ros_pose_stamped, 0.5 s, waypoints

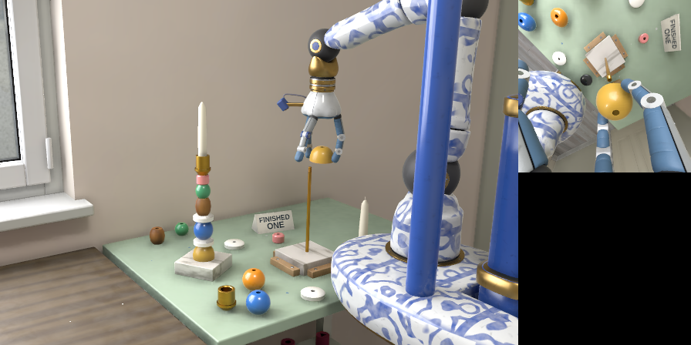R 362 38 287, 2 -1 -100, 41 -91 2, 104, tips 0 -105 132, 34 16 154, -33 15 154. Base. Camera -719 966 613, 79 -55 -26, -57 -82 1
pose: {position: {x: 0.3619, y: 0.0376, z: 0.2866}, orientation: {x: 0.978, y: 0.210, z: 0.010, w: 0.006}}
gripper: {position: 0.1036}
thumb: {thumb_x: 0.0000, thumb_y: -0.1052, thumb_z: 0.1320}
index: {index_x: 0.0339, index_y: 0.0162, index_z: 0.1541}
middle: {middle_x: -0.0334, middle_y: 0.0153, middle_z: 0.1541}
base: {forward: 0.0000, left: 0.0000, turn_left: 0.000}

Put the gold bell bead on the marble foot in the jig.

pose: {position: {x: 0.3724, y: 0.0616, z: 0.2782}, orientation: {x: 0.978, y: 0.207, z: 0.003, w: -0.002}}
gripper: {position: 0.0891}
thumb: {thumb_x: 0.0000, thumb_y: -0.1054, thumb_z: 0.1318}
index: {index_x: 0.0202, index_y: 0.0134, index_z: 0.1522}
middle: {middle_x: -0.0198, middle_y: 0.0132, middle_z: 0.1522}
base: {forward: -0.0001, left: -0.0001, turn_left: 0.000}
